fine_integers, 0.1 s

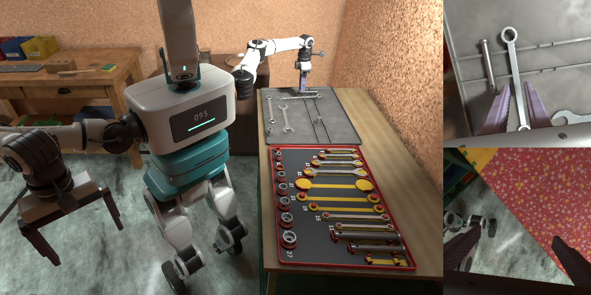R 299 -412 258, 0 0 -100, 0 -100 0, 128. L -91 796 66, 3 4 -100, 76 -65 0, 26. Base. Camera 773 -359 787, -64 44 -63, 60 80 -5
29861,-41155,25814,31410,0,22,12800,-9128,79550,6628,-28363,-12976,-712,2554,0,0,0

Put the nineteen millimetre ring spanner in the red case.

29864,-41152,25814,31407,0,19,12800,-9040,79598,5427,-28349,-12968,-704,2554,-1,-2,-1
